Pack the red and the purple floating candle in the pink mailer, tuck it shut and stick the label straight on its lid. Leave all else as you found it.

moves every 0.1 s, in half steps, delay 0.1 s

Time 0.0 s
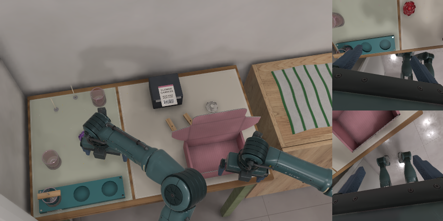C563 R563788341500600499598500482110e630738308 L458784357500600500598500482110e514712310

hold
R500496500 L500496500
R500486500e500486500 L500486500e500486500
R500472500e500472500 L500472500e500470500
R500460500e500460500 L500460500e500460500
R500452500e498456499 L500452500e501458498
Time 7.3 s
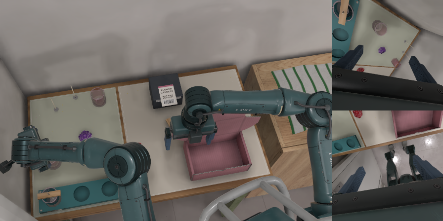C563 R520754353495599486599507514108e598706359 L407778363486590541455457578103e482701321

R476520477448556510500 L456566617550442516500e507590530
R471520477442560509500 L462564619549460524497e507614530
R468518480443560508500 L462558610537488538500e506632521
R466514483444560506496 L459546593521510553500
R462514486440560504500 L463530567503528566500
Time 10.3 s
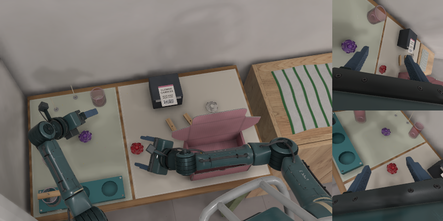C563 R484804368436565540525468591081e593771354 L436794394538573556579442521083e452774301

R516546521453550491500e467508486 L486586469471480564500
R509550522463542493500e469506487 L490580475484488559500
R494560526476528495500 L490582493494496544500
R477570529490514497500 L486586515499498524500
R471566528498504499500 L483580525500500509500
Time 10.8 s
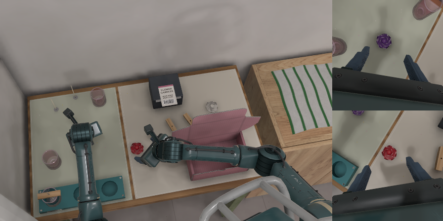C563 R487816374457584534560498580081e584774349 L433814388488592538590494543080e455782295

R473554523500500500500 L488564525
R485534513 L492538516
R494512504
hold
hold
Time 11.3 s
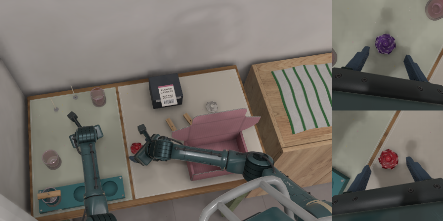C563 R481830379459585533563500578081e576776344 L430831393482591538590500543080e458782299

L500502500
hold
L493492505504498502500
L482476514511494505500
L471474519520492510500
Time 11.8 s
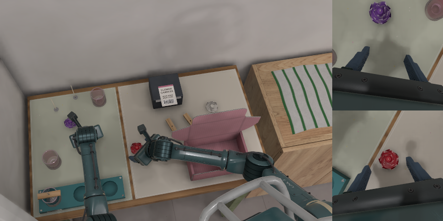C563 R481830379459585533563500578081e576776344 L430830393481590539590500544080e458782299

L461484521526488515500
L460502523524490514500
L469520527516494508500
L482524523
L493512510
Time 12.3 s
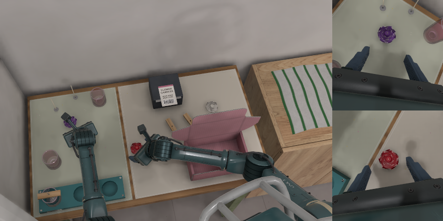C563 R481830379459585533563500578081e576776344 L421829399469579552586500551080e458783298

hold
R500500500 L501500498
hold
R496502498 L497500496 B500500499
R491500491500498500500 L491500487500498500500 B501501495
